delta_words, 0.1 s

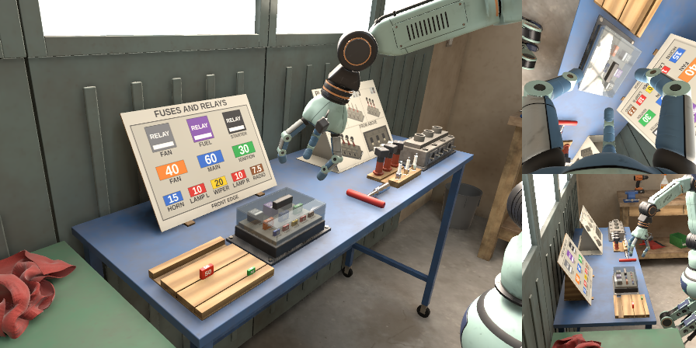R 108 297 802, -30 95 9, -68 -28 68, 83, tips 0 -50 147, 43 25 147, -43 25 146. Base. Camera 507, 2 38 92, 100 -4 0

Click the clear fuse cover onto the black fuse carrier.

done
